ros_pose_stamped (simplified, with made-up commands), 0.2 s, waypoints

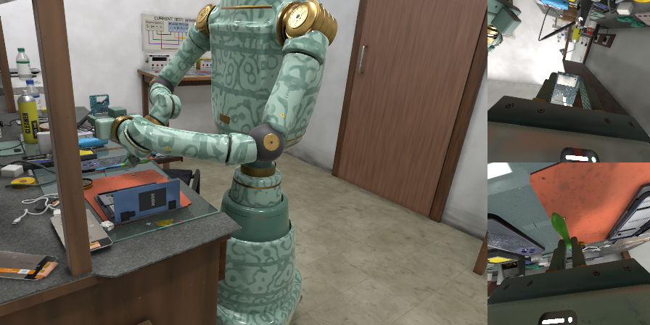R 430 -102 51, 64 4 -77, -5 100 1, 12. L 513 -27 212, 15 -99 0, 99 15 0, 45. Base. Camera 737 920 450, -55 -76 -35, -82 57 6
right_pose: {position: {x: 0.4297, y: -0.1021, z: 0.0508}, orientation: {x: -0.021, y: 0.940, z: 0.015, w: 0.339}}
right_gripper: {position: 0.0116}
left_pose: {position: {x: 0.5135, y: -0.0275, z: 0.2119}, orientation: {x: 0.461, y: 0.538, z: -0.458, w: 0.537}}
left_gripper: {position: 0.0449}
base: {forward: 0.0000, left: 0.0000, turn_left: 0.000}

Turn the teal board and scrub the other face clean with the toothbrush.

right_pose: {position: {x: 0.4486, y: -0.1254, z: 0.0673}, orientation: {x: -0.018, y: 0.961, z: 0.010, w: 0.276}}
right_gripper: {position: 0.0005}
left_pose: {position: {x: 0.5138, y: -0.0277, z: 0.2116}, orientation: {x: 0.461, y: 0.538, z: -0.458, w: 0.536}}
left_gripper: {position: 0.0400}
base: {forward: 0.0000, left: -0.0001, turn_left: 0.000}
